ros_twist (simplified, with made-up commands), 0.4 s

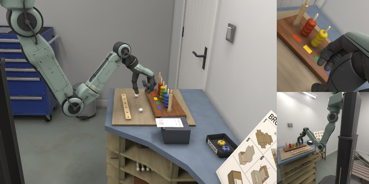R 564 213 941, 0 0 -100, 96 28 0, 41, tips 20 26 148, 31 86 150, 8 86 150, -13 48 79. Base. Camera 391 -1043 1474, 11 91 -39, 99 -10 4

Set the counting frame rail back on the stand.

twist: {linear: {x: -0.160, y: 0.043, z: -0.124}, angular: {x: 0.01, y: 0.00, z: -0.51}}
gripper: {position: 0.040}
thumb: {thumb_x: 0.000, thumb_y: 0.000, thumb_z: 0.000}
index: {index_x: 0.000, index_y: 0.000, index_z: 0.000}
middle: {middle_x: 0.000, middle_y: 0.000, middle_z: 0.000}
ring: {ring_x: 0.000, ring_y: 0.000, ring_z: 0.000}
cmd_vel: {linear: {x: 0.000, y: 0.000}, angular: {z: 0.000}}
